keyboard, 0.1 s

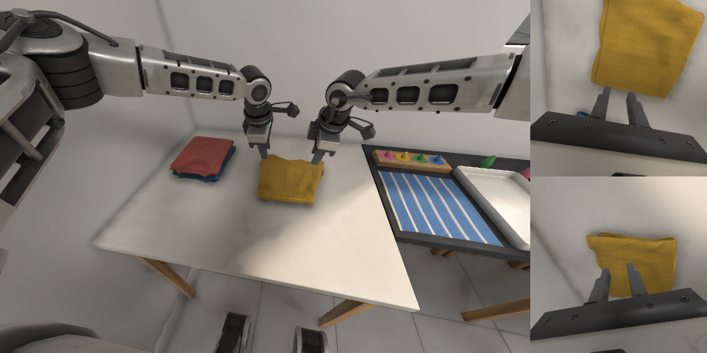R 151 326 418, -4 96 26, -17 25 -95, 30. L 1 326 445, 12 97 23, -17 25 -95, 30. Base. Camera 438, 0 70 71, 100 0 0

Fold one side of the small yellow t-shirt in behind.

R> d2 w8 k1 L> d1 w8
